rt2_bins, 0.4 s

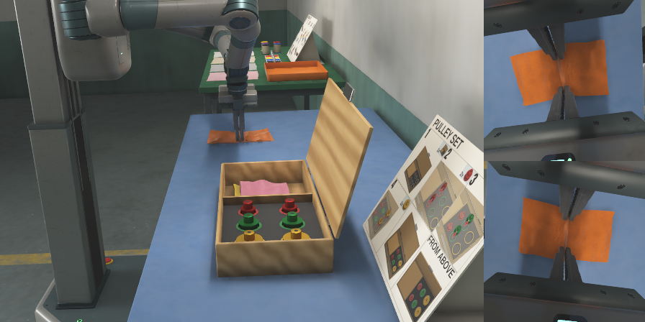R 485 63 816, 0 14 -99, 100 2 0, 4. L 480 156 815, 0 -14 -99, -100 -2 0, 4. Base. Camera 518 -1786 1379, -1 94 -33, 100 0 -4

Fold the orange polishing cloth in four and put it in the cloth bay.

0 127 128 141 128 128 128 243 127 128 142 128 128 128 242 128 128 128
